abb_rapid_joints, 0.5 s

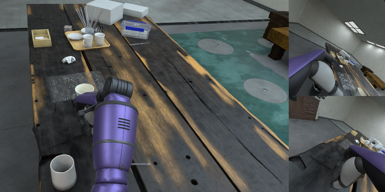R joints 84 25 -45 65 81 -84 -29, 967 -227 28, -6 6 -100, 49 87 2, 11, tips 29 56 196, 30 109 198, 11 76 130, -17 70 116, -37 69 104. L joints 71 43 -38 146 20 -100 133, 744 222 303, 72 -62 -31, -66 -75 -5, 168, tips 26 18 216, 37 -182 218, 7 -183 219, -22 -184 213, -49 -181 180. Torso joints 236. Camera 323 -693 803, 77 26 -59, 39 -91 11
T_ROB_R: MoveAbsJ [84.4,25.4,-45.1,64.5,81.1,-83.8,-29.4], vmax, fine, tool0;
T_ROB_R: g_MoveTo 10.8;
T_ROB_R: Set_thumb [29.3,55.5,195.9];
T_ROB_R: Set_index [29.8,109.4,198.5];
T_ROB_R: Set_middle [11.2,75.7,129.6];
T_ROB_R: Set_ring [-17.0,69.8,116.0];
T_ROB_R: Set_little [-37.1,68.6,104.2];
T_ROB_L: MoveAbsJ [71.1,42.6,-38.4,145.6,19.7,-100.2,133.0], vmax, fine, tool0;
T_ROB_L: g_MoveTo 168.0;
T_ROB_L: Set_thumb [26.2,18.5,216.2];
T_ROB_L: Set_index [36.8,-182.3,218.3];
T_ROB_L: Set_middle [7.0,-182.9,219.3];
T_ROB_L: Set_ring [-21.9,-184.0,212.7];
T_ROB_L: Set_little [-49.1,-180.7,180.0];
Set_torso [235.9];

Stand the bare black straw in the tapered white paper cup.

T_ROB_R: MoveAbsJ [82.5,25.9,-45.1,66.0,80.2,-82.1,-29.5], vmax, fine, tool0;
T_ROB_R: g_MoveTo 10.6;
T_ROB_R: Set_thumb [29.3,55.1,195.8];
T_ROB_R: Set_index [29.8,108.6,198.3];
T_ROB_R: Set_middle [10.8,75.9,129.6];
T_ROB_R: Set_ring [-17.1,69.8,116.0];
T_ROB_R: Set_little [-36.7,68.6,104.0];
T_ROB_L: MoveAbsJ [71.0,42.7,-38.3,145.6,19.8,-100.0,133.0], vmax, fine, tool0;
